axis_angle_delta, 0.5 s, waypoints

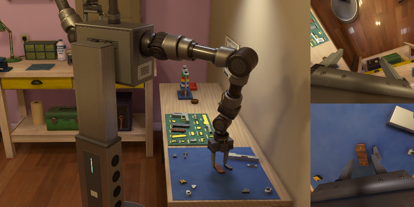R 106 -559 35, 0 0 -100, 75 -66 0, 52. L 366 429 578, 0 0 -100, 0 100 0, 110. Base. Camera -1204 -1049 863, 78 51 -36, 54 -84 0

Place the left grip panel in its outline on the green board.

right position: 0.0 0.1 -0.3; rotation: -0.40 -0.22 -0.89 0.1
left position: 0.0 0.1 0.0
base: 0.0 0.0 0.0
